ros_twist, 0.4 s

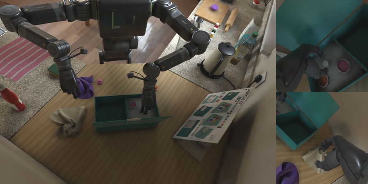R 407 -305 183, 0 0 -100, 98 18 0, 40, tips 15 20 124, 24 74 125, 6 75 125, -10 40 66, -21 39 60. L 514 34 103, 1 0 -100, -98 21 -1, 36, tips 15 -21 125, 24 -72 126, 6 -72 125, -10 -40 65, -21 -40 59. Base. Camera 926 -199 988, -49 22 -85, 22 97 12

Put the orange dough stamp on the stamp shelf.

right_twist: {linear: {x: 0.000, y: 0.000, z: 0.000}, angular: {x: 0.00, y: 0.00, z: 0.00}}
right_gripper: {position: 0.040}
right_thumb: {thumb_x: 0.000, thumb_y: 0.000, thumb_z: 0.000}
right_index: {index_x: 0.000, index_y: 0.000, index_z: 0.000}
right_middle: {middle_x: 0.000, middle_y: 0.000, middle_z: 0.000}
right_ring: {ring_x: 0.000, ring_y: 0.000, ring_z: 0.000}
right_little: {little_x: 0.000, little_y: 0.000, little_z: 0.000}
left_twist: {linear: {x: -0.070, y: 0.060, z: 0.076}, angular: {x: 0.00, y: 0.00, z: -0.21}}
left_gripper: {position: 0.036}
left_thumb: {thumb_x: 0.000, thumb_y: 0.000, thumb_z: 0.000}
left_index: {index_x: 0.000, index_y: 0.000, index_z: 0.000}
left_middle: {middle_x: 0.000, middle_y: 0.000, middle_z: 0.000}
left_ring: {ring_x: 0.000, ring_y: 0.000, ring_z: 0.000}
left_little: {little_x: -0.001, little_y: 0.003, little_z: 0.002}
cmd_vel: {linear: {x: 0.000, y: 0.000}, angular: {z: 0.000}}
